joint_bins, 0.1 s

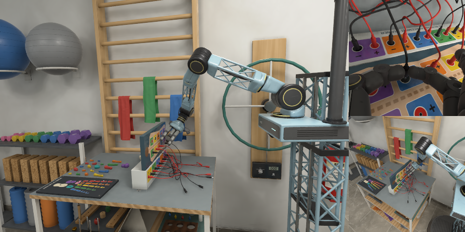R joints 2 62 -45 102 -81 -68 -4, 747 -271 982, 50 36 -79, 1 91 42, 4, tips 0 -16 158, 30 94 177, 0 12 161, -30 93 177. Torso joints 664. Camera 542 1211 1394, 10 -98 -15, -99 -10 -4

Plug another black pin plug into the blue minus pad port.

128 128 128 128 128 128 128 0 128 128 128 128 128 128 128 128 128 128 128 128 128
